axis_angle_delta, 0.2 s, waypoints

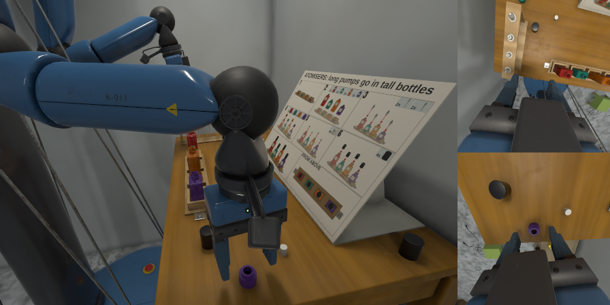R 394 -339 46, 0 0 -100, 99 12 0, 61. L 322 230 208, 16 0 -99, 1 -100 0, 61. Base. Camera 341 -562 315, 14 91 -40, 98 -18 -5

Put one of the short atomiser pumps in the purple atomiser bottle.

right position: 0.0 0.0 0.0
left position: -0.4 3.7 -0.8; rotation: 0.02 0.00 1.00 20.7
base: 0.0 0.0 0.0
